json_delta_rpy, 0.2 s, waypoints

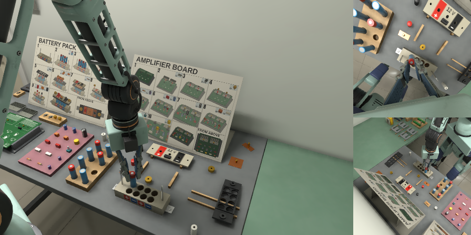R 371 94 94, 1 -1 -100, 90 -43 1, 17. Base. Camera 81 -350 675, 58 55 -59, 70 -72 2

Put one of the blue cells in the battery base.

{"arm": {"position": {"x": 0.0, "y": 0.0, "z": -4.0}, "rotation": {"roll": 0.5, "pitch": 0.5, "yaw": 0.0}, "grip": 0.07}, "base": {"forward": -0.6, "left": -0.3, "turn_left": 0.0}}
